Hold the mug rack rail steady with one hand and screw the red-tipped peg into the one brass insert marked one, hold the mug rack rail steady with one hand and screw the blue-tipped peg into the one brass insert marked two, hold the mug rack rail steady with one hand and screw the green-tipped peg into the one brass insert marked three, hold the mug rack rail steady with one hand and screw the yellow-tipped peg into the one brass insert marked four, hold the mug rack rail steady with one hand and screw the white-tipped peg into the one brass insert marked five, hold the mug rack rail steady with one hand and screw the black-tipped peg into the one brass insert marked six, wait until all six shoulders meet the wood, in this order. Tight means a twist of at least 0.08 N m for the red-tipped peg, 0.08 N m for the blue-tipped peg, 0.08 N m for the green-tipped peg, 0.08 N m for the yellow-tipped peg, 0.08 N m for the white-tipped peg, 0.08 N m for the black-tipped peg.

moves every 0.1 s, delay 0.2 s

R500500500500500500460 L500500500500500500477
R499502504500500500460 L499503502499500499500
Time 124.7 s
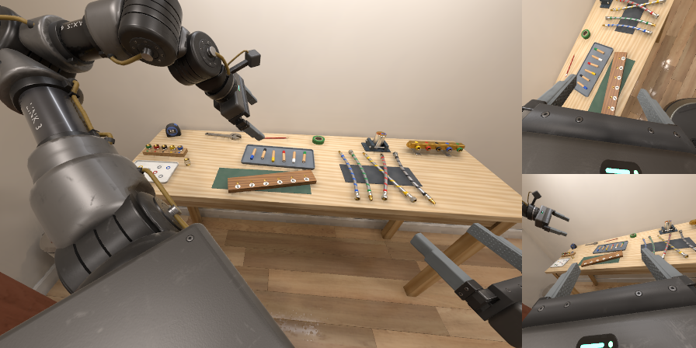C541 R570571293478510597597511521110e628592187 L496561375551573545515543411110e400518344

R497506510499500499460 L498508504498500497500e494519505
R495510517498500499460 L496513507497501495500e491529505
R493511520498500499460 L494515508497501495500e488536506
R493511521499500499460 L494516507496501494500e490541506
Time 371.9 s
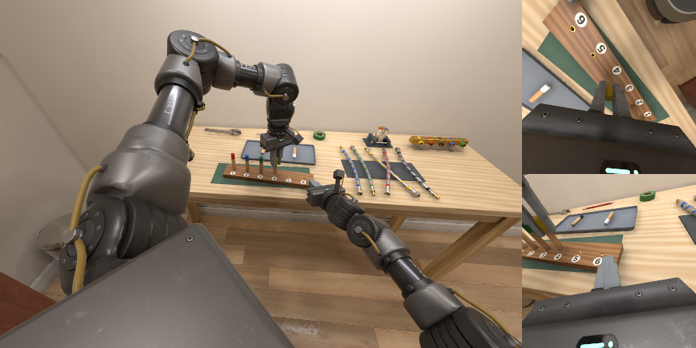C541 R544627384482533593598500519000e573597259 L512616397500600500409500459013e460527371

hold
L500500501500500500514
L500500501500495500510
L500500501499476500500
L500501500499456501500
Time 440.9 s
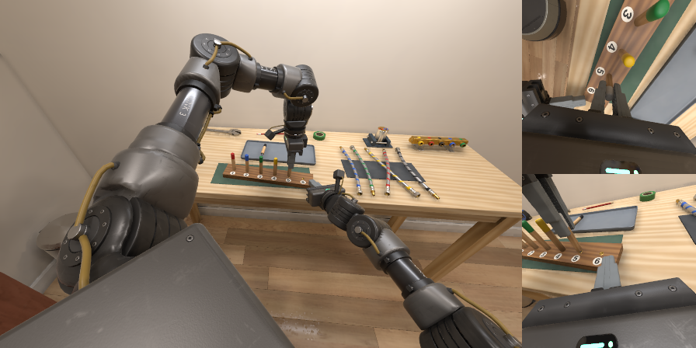C541 R544627384482533593598500519000e573597259 L525616394501600500508500600013e472528370

L500501501501556500500
L500501501500556500500e500502501
L500501501500557500500
L500501501500557500500e500500500
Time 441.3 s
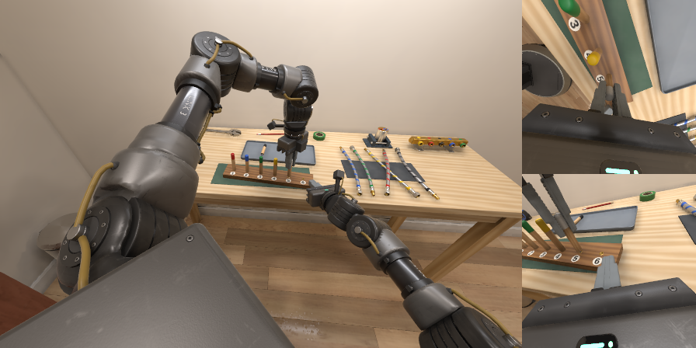C541 R544627384482533593598500519000e573597259 L525617394500600500579500562013e472528370

L500501501500556500500e500501500
L500501501500556500500
L500501501500556500500e499502501
L500501501500556500500
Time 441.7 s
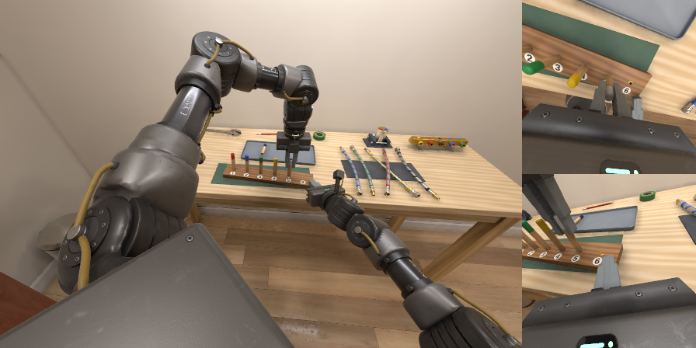C541 R544627384482533593598500519000e573597259 L525617394500600500598500482013e472527370

L500501501500556500500e499500500
L501501501500556500500
L501501501500556500500e499503501
L500501501500556500500
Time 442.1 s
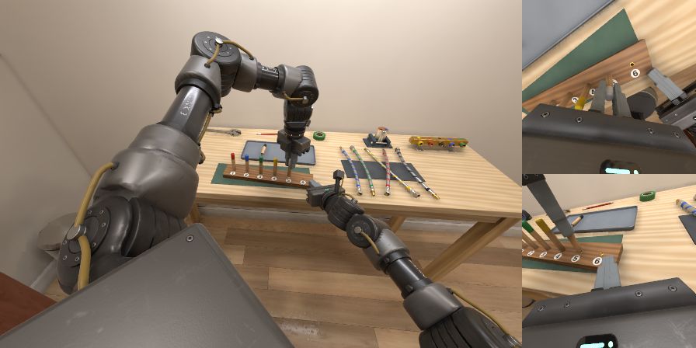C541 R544627384482533593598500519000e573597259 L525617394500600500562500421013e472528370

L500501501500556500500e498502501
L500501501500557500500
L500501501500557500500e500500500
L500501501500557500500
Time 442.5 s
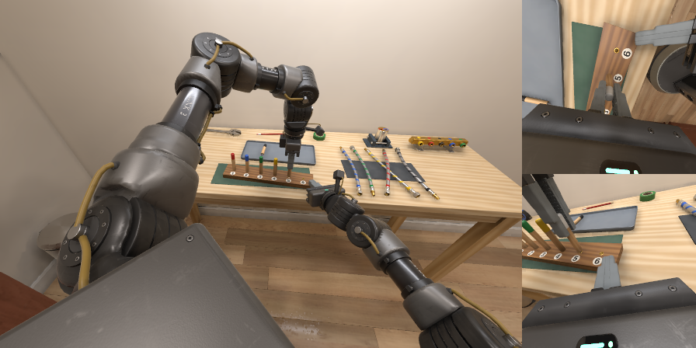C541 R544627384482533593598500519000e573598259 L525617394500600500474500404013e472528370

L500501501500556500500
L501501501500552500500
L500501501500533500500
L500501501500512500500
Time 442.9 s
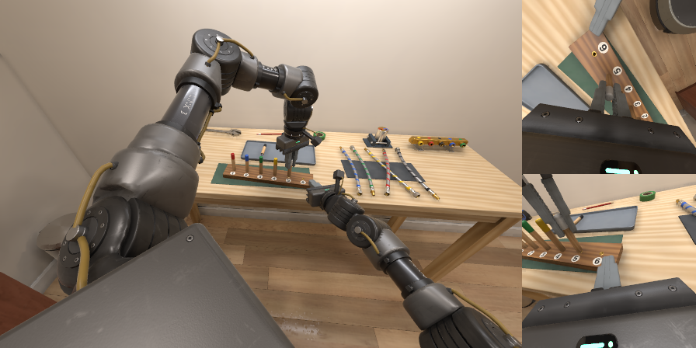C541 R544627384482533593598500519000e573597259 L525617394500600500411500455013e472527370

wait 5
L501502501
hold
hold
L500502501500500500515
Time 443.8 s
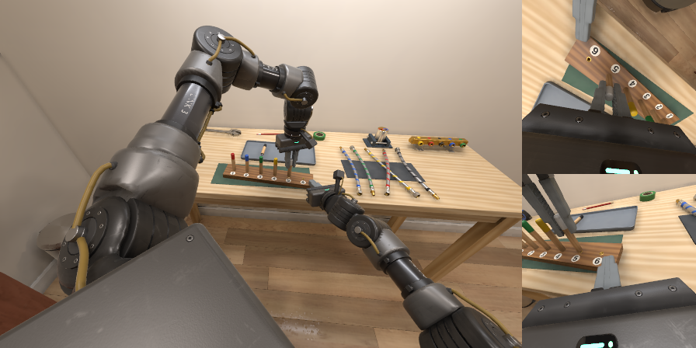C541 R544627384482533593598500519000e573597259 L525617394500600500404500473013e473525369

L500502501500495500510
L500502501500476500500
L501501501500456500500
L501500501500446500500
L501501501500444500500
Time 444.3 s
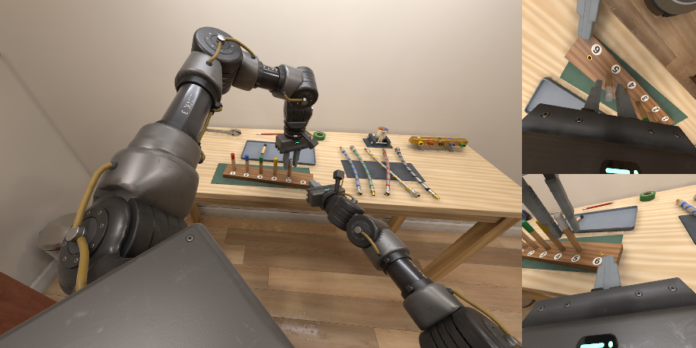C541 R544627384482533593598500519000e573597259 L525617394500600500409500459023e473526369

L501501500500444500500
L500501500500444500500
L500501501500443500500
L500501501500444500500e499503501
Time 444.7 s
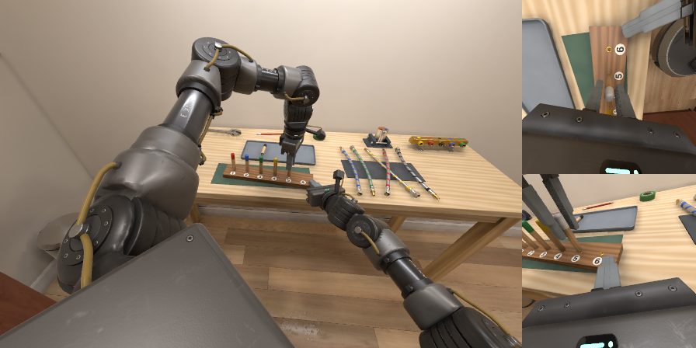C541 R544627384482533593598500519000e573597259 L525617394500600500466500406023e472530371

L501501501500444500500
L501501500500444500500e500500500
L500501500500444500500e500497499
L500500501500444500500
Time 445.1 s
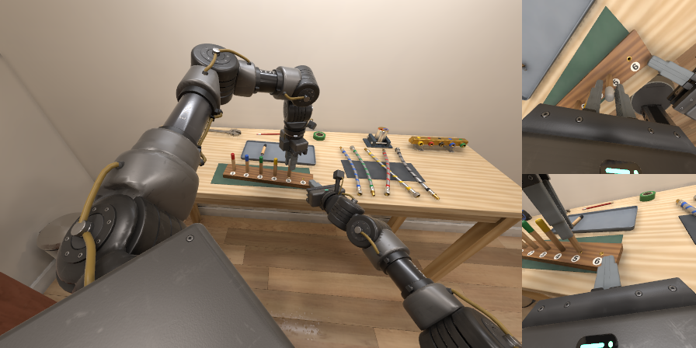C541 R544627384482533593598500519000e573597259 L525617394500600500538500408023e471533372

L501501501500445500500e500498499
L501501501500444500500
L501500500500443500500e500499500
L500501501500443500500e500499500
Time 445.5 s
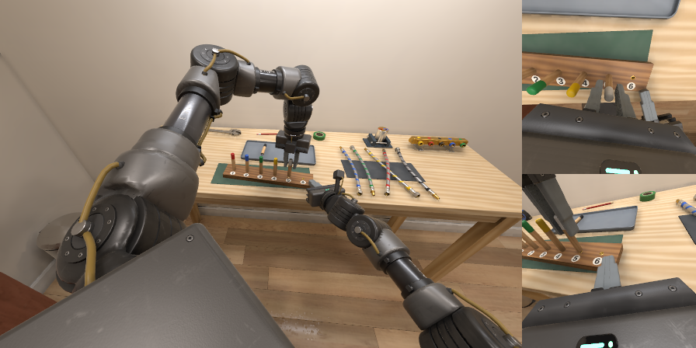C541 R544627384482533593598500519000e573597259 L525617394500600500597500475023e471532371

L500501501500445500500
L500501501500444500500e500501500
L500501501500444500500e500500500
L501501500500443500500e501497499
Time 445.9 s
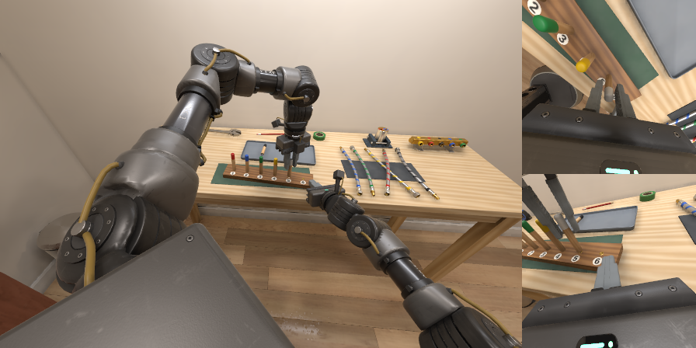C541 R544627384482533593598500519000e573597259 L525617394500600500584500554023e471533372

L501501500500443500500
L500501501500444500500e500501500
L500501501500444499500e500499500
L500501501500444499500
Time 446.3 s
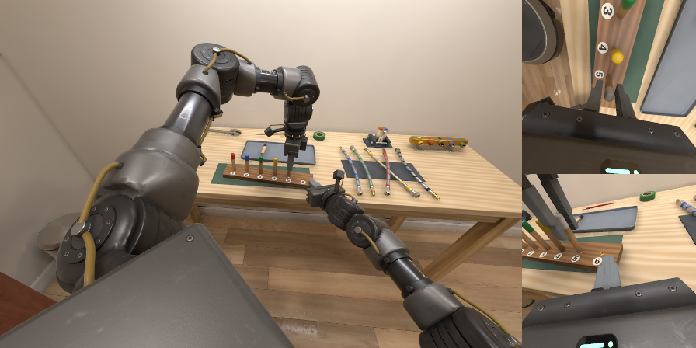C541 R544627384482533593598500519000e573597259 L525617394500600501516499599023e471533372

L501500501499444500500e500500500
L500501501499444500500e502497499
L501501501500444500500
L500501500500447500493
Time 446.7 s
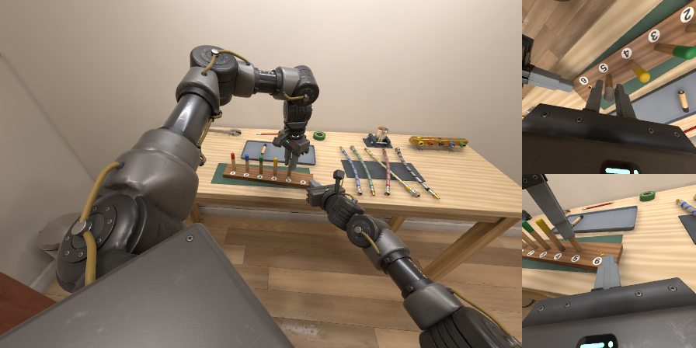C541 R544627384482533593598500519000e573597259 L525617394500600500438500578023e471533372

L500501501500467500500
L500501501500490500500
L500501500500520500500
L500500500500544500494e501491498
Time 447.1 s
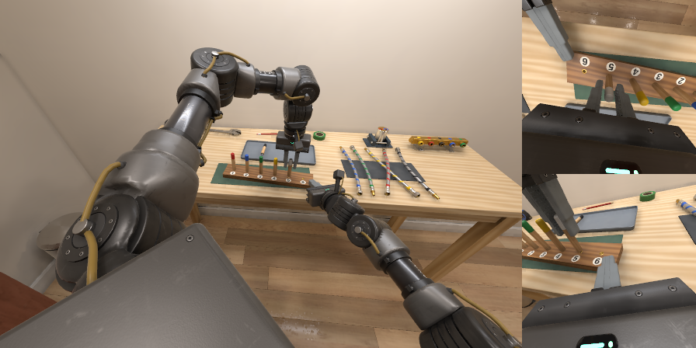C541 R544627384482533593598500519000e573597259 L525617394500600500402500521020e471535372

L501500501500555500500
L501500501500557500495
L501500501500557500500e503491497
L501500501500556500495
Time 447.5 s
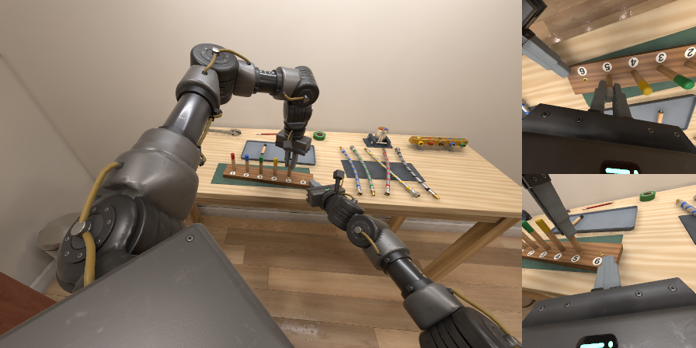C541 R544627384482533593598500519000e573597259 L525618394500600500425500566013e471532371

L501500501500556501504
L501500501500556501500
L500500501500556500500
L500500501500556500500e500500500
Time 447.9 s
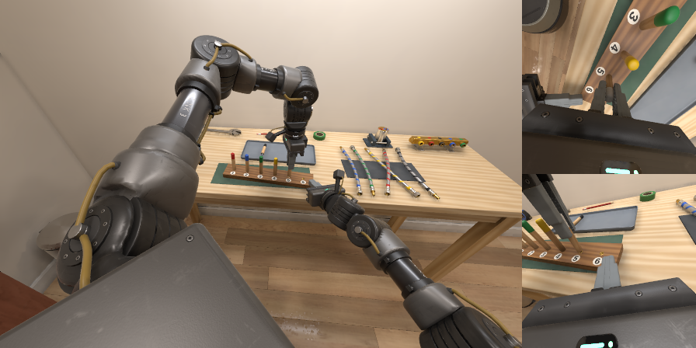C541 R544627384482533593598500519000e573597259 L525617394500600500488500599013e472529370

L500500501500556501500
L500500501501556500500e500502501
L501500501501557500500
L501500501500556500500e501499500
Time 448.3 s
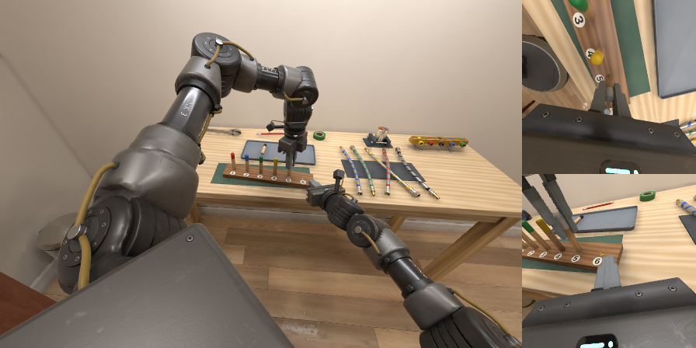C541 R544627384482533593598500519000e573597259 L525617394500600500572500569013e472528370

L501500501500556500500e500500500
L500500501500556500500
L500500501500557500500e498503501
L500500501501557500500
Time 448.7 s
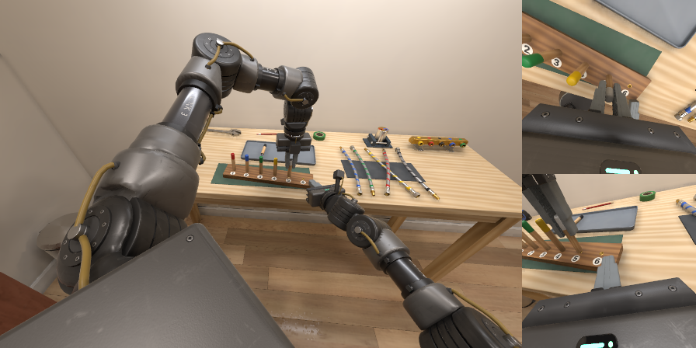C541 R544627384482533593598500519000e573597259 L525618394500600500600500493013e472528370

L500500501500556500500e499500500
L500500501500556500500
L500500501500556500500e499500500
L500500501500557500500
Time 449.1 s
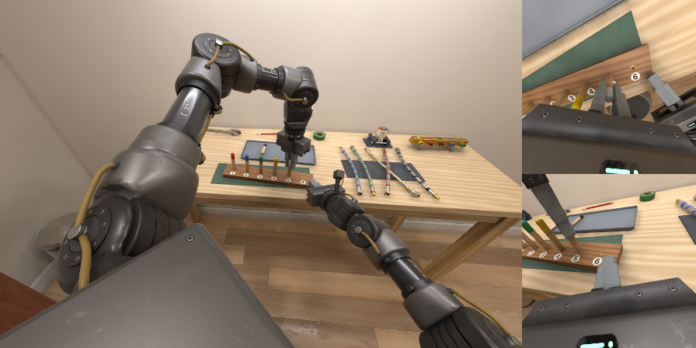C541 R544627384482533593598500519000e573597259 L525618394500600500561500421013e472528370

L500500501500556500500e499502501
L500500501500557500500
L500500501500557500500e500500500
L500500501500556500500
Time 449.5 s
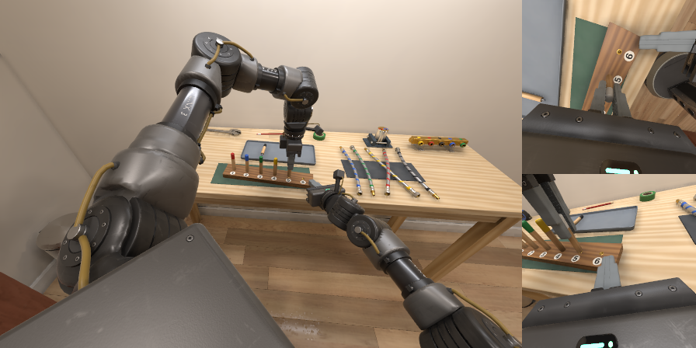C541 R544627384482533593598500519000e573597259 L525618394500600500493500400013e472528370

L500500501500556500500
L500500501500553500500
L500500501500534500500
hold
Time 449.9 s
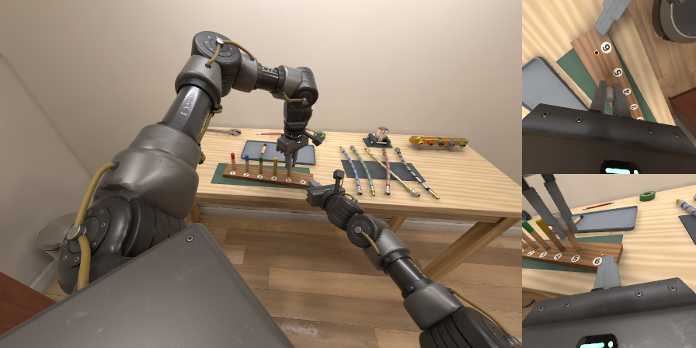C541 R544627384482533593598500519000e573597259 L525618394500600500422500438013e472527370

hold
hold
hold
L500500501500499500515
L500500501500495500510
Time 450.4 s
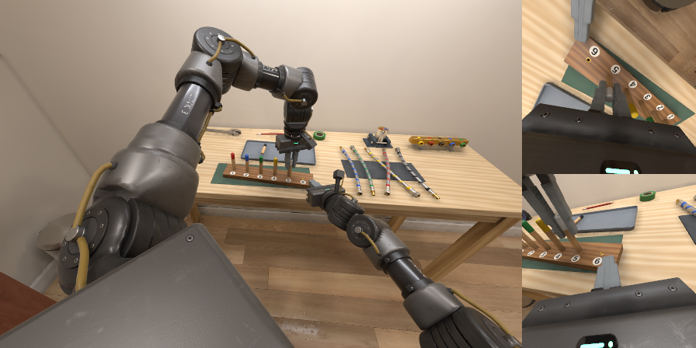C541 R544627384482533593598500519000e573597259 L525618394500600500404500473013e473526369

L500500501500476500500
L501501501500456500500
L501502501500447500500
L500502500500445500500
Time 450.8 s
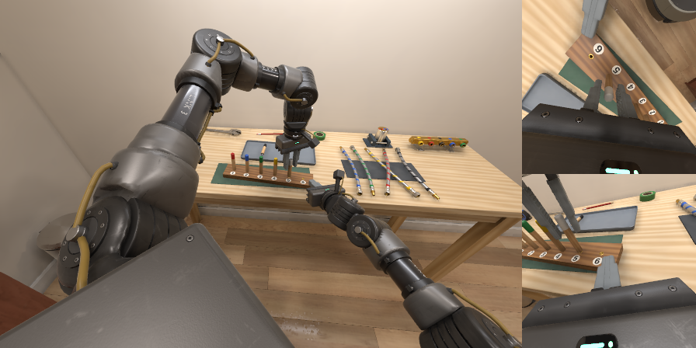C541 R544627384482533593598500519000e573597259 L525617394500600500413500451023e473526370

L500501500500443500500
L500500501500444500500
L501500501500444500500
L501501501500444500500e500501500
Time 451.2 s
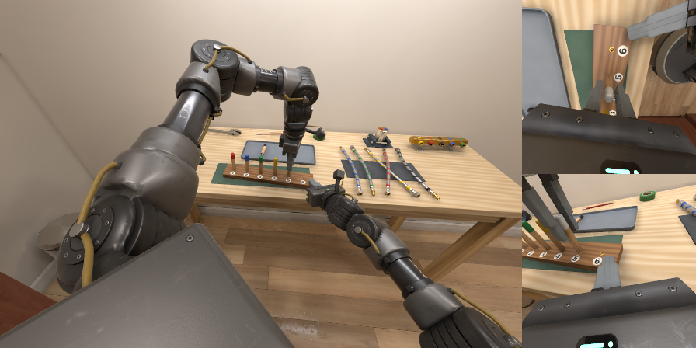C541 R544627384482533593598500519000e573597259 L525617394500600500477500403023e471531371

L501502500500444500500
L500501500500444500500e500500500
L500501501500444500500e500499500
L501501501500444500500
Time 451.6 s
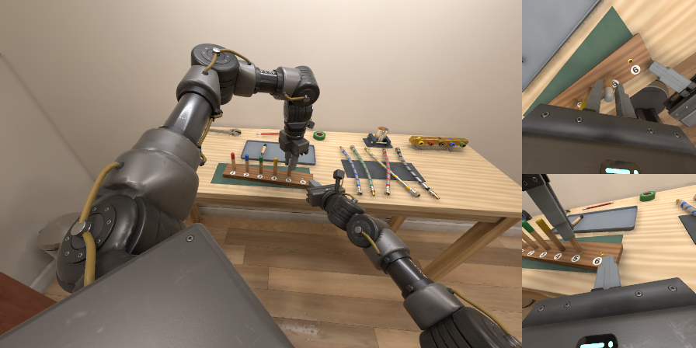C541 R544627384482533593598500519000e573597259 L525617394500600500556500417023e471533372

L501501501500444500500e500500500
L500501501500444500500
L500500501500444500500e500497499
L500501500500444500500e500497499
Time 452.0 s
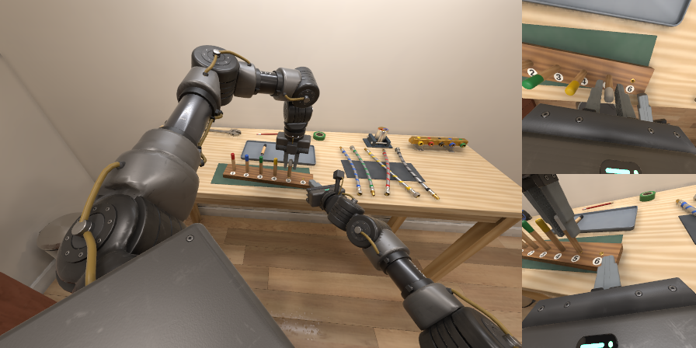C541 R544627384482533593598500519000e573598259 L525618395500600501599500485023e471533372

L501500500500444500500
L500501501500444500500e499500500
L500501501500444500500
L501500501500444500500e500497499
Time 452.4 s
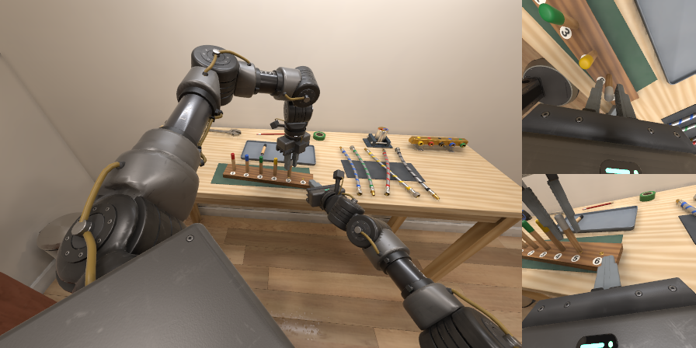C541 R544627384482533593598500519000e573597259 L525618394500600500578500563023e471533372

L500501501500444500500
L500501501500444500500e499500500
L500502500500443499500e499499500
L501501501500443499500
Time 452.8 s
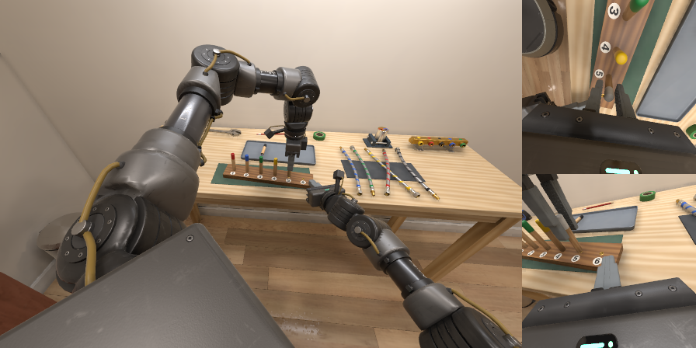C541 R544627384482533593598500519000e573597259 L525618394500600501506499600023e471533372

L501500501500444500500e501498499
L500501501499444500500
L501500500500444500500e499501500
L500501501500447500493
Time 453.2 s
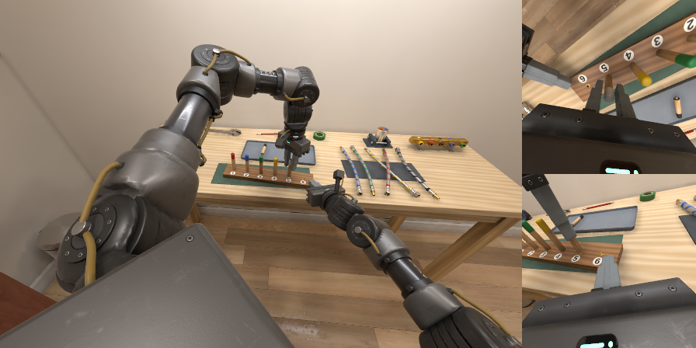C541 R544627384482533593598500519000e573597259 L525618394500600501431499572023e471533372

L500501501500466500500
L500501501500490500500
L500501501500520500494
L501501501499544500500
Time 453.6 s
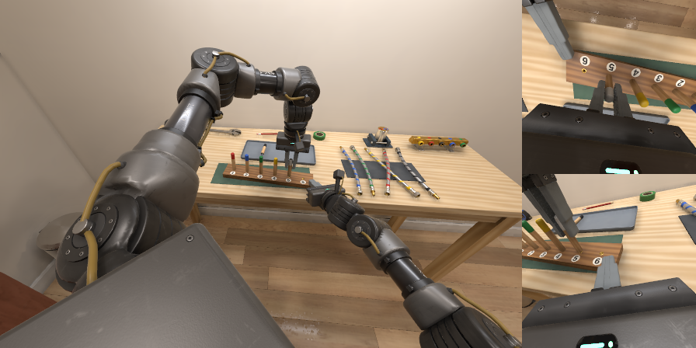C541 R544627384482533593598500519000e573597259 L525618394500600501402500519016e471534372

L500501500499555500495e501491498
L500501500500557500500
L500501501500556500495
L500501501500556501500e503492497
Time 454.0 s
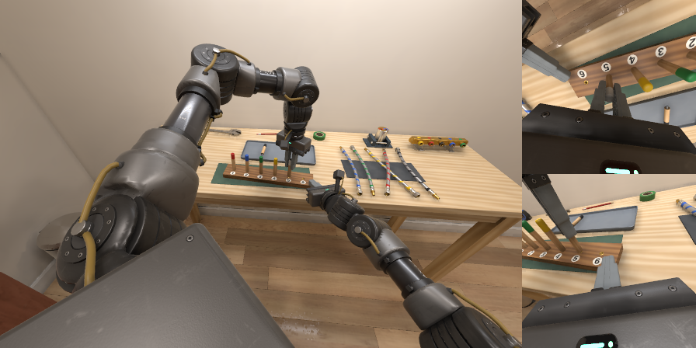C541 R544627384482533593598500519000e573598259 L525618394500600500432500573013e471533372

L500501501500557500500
L500501501500556500500
L500501501500556501500
L500501501500557500500e501500500
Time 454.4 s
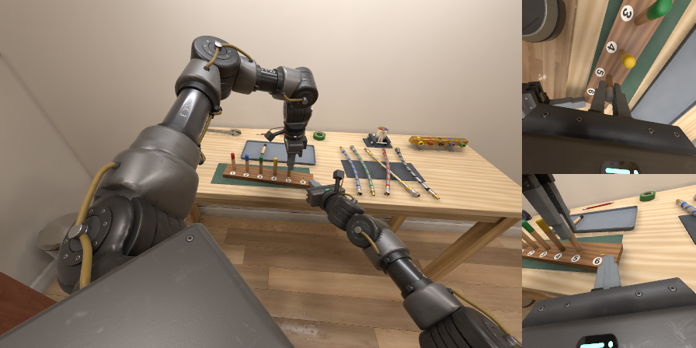C541 R544627384482533593598500519000e573597259 L525618394501600500508500600013e472529371

L500501501500557500500
L500501501500557500500e500503501
L500501501501556500500
L500501501501556500500e500499500
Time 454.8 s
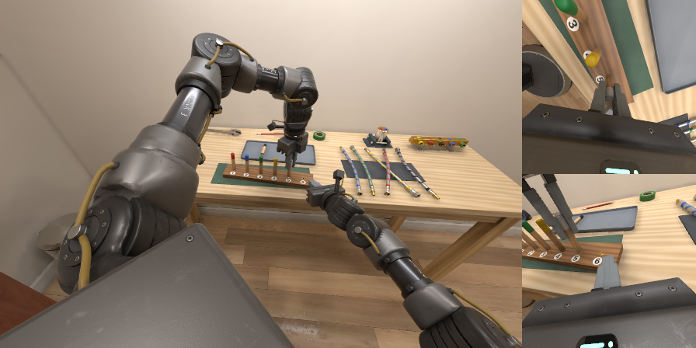C541 R544627384482533593598500519000e573597259 L525618394500600500573500568013e472528370

L500501501500556500500e501500500
L500501501500556500500e500500500
L501501501501556500500e500502501
L501501501501557500500
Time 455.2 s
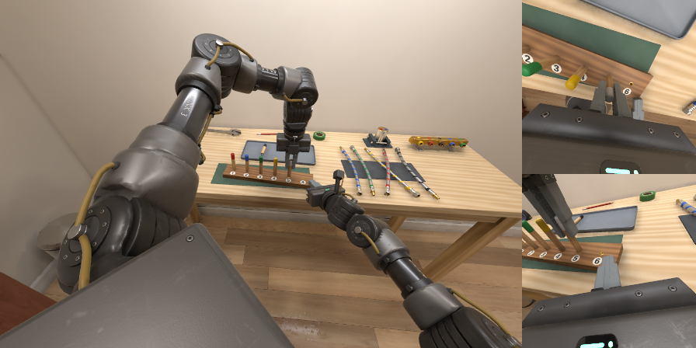C541 R544627384482533593598500519000e573597259 L525618394500600500598500482013e472528370

L501501501500556500500e500501500
L501501501500556500500
L500501501500556500500e499502501
L500501501500557500500
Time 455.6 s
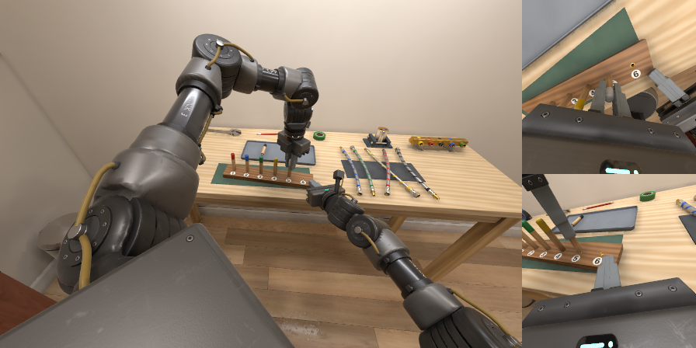C541 R544627384482533593598500519000e573597259 L525618394500600500553500415013e472528370

L501501501500556500500e499501500
L501501501500557500500
L501501501500556500500e499500500
L501501501500556500500e499502501
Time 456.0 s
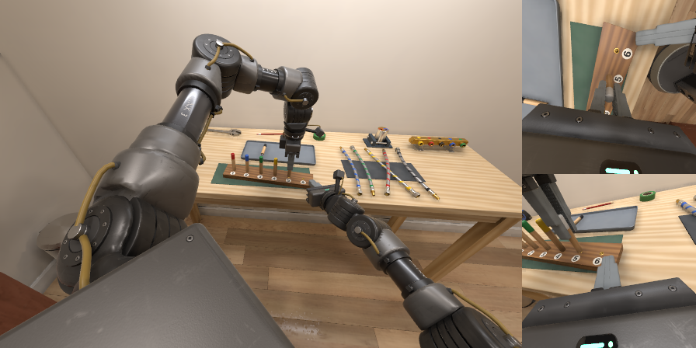C541 R544627384482533593598500519000e573597259 L525618394500600500473500404013e472528370

L501501501500556500500
L501501501500553500500
L500501501500534500500
L500501501500513500500
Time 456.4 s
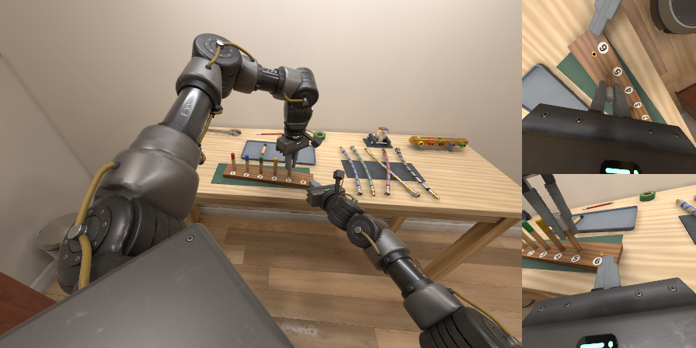C541 R544627384482533593598500519000e573597259 L525618394500600500411500454013e473528370

hold
hold
L501501501500499500514
L501501501500495500510
L501501501500476500500
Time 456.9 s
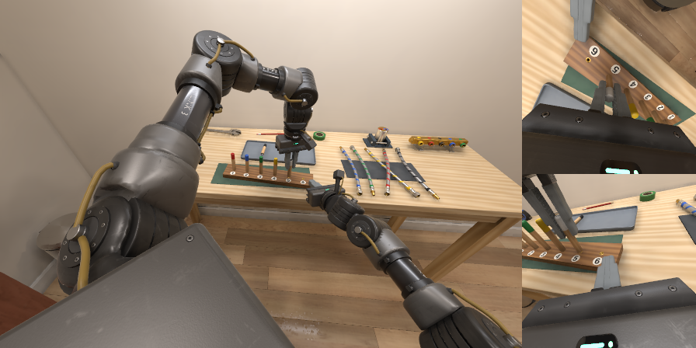C541 R544627384482533593598500519000e573597259 L525618394500600500404500473013e473527370

L501501501500456500500
L500501501500446500500
L500501500500444500500
L500501501500444500500
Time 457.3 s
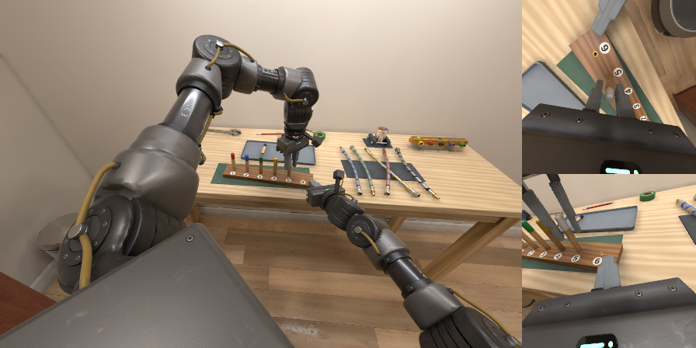C541 R544627384482533593598500519000e573597259 L525618394500600500424500435023e472529370

L500501501500445500500e498506502
L500501501500444500500
L500501500500444500500e499500500
L501501500500444500500
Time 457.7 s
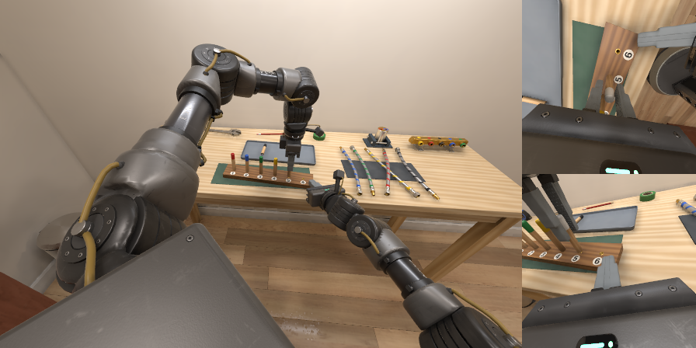C541 R544627384482533593598500519000e573598259 L525618395500600500497500400023e471533371

L501500501500443500500e500498499
L500501501500444500500
L501500501500444500500e499501500
L501501500500444500500e500499500
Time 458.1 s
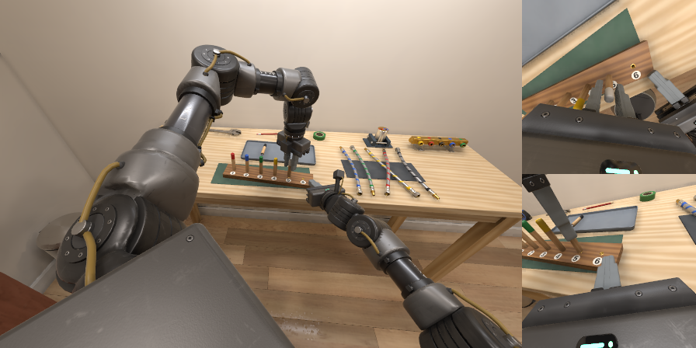C541 R544627384482533593598500519000e573597259 L525618395500600500572500430023e471533372

L500501501500443500500
L500501501500444500500e500500500
L500501501500444500500e501497499
L501500501500444500500
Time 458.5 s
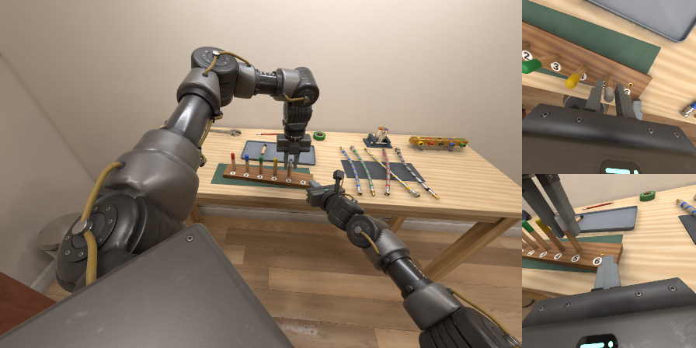C541 R544627384482533593598500519000e573597259 L525618394500600500600500506023e471534372

L501501500500444500500e500500500
L500502501500444500500
L500500501500444500500e500496499
L500501501500444500500
